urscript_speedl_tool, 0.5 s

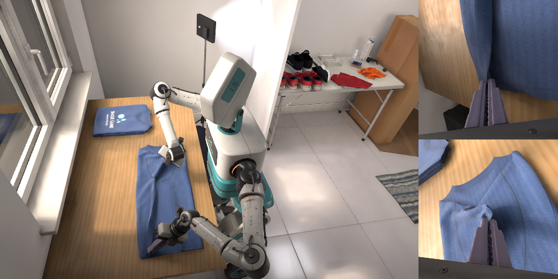R -185 1134 1049, -30 77 56, 82 51 -26, 3. L -189 1156 548, -63 77 -14, 75 64 16, 2. Base. Camera 1951, 3 68 73, 100 -5 0

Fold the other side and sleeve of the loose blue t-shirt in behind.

speedl(in_tool([-0.012, 0.032, 0.036, 0.04, -0.04, 0.20]), a=5) # right
rq_move(255) # right
speedl(in_tool([0.000, 0.013, 0.008, 0.14, 0.00, -0.01]), a=5) # left
rq_move(255) # left
set_base([0.000, 0.000, 0.000])
